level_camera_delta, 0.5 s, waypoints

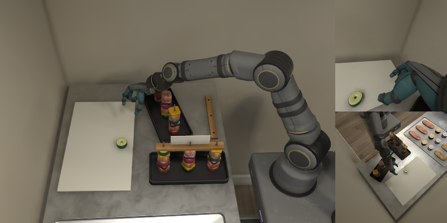R -119 935 849, -34 87 -37, -73 0 69, 33, tips 13 8 104, 13 70 105, 6 37 62. Base. Camera 1055, 1 75 66, 100 -1 0

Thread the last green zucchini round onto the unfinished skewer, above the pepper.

R487559430500505500501t500500500i500500500m500500500 B500500500
